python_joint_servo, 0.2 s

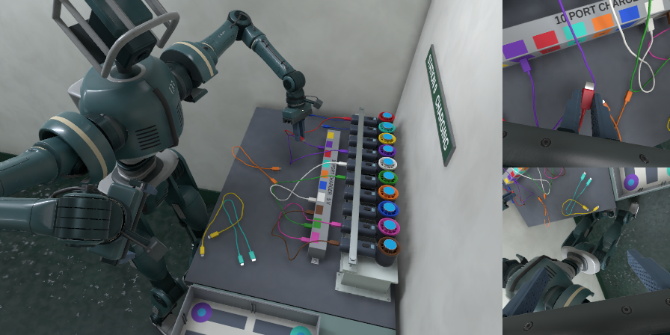R joints -25 118 41 90 -27 105 -166, 355 -313 469, -28 52 -81, 14 -81 -57, 110. L joints 60 100 -82 117 89 -51 3, 347 438 141, 26 -15 -95, -25 -97 8, 15. Torso joints 458. Base. Camera 753 -563 1012, -38 61 -69, 85 52 -1
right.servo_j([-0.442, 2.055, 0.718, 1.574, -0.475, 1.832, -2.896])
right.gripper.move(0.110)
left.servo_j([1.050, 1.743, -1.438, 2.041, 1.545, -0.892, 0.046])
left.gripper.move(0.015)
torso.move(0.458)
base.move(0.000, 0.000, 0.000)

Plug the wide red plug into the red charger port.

left.servo_j([1.015, 1.656, -1.456, 1.898, 1.446, -0.795, 0.392])
left.gripper.move(0.000)
